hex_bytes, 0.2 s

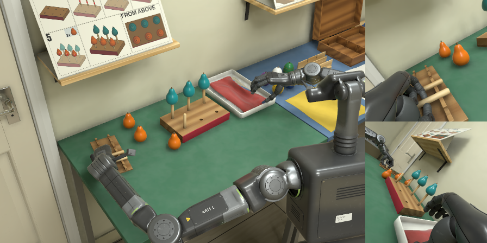R 323 988 1415, -58 82 3, -82 -58 0, 62, tips 15 8 124, 21 85 125, 4 85 125, -13 86 121, -27 88 109. L -256 1075 1103, 14 92 38, 42 29 -86, 1, tips 19 -34 106, 18 -57 108, 7 -44 64, -10 -42 57, -22 -41 52. Base. Camera 1083, 0 62 78, 100 0 0

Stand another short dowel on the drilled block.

80080080080080080058E8008008008008008008008008008008008008008008008137E57C1800800800FFF800800800800800800800800800800800800800800800800800800
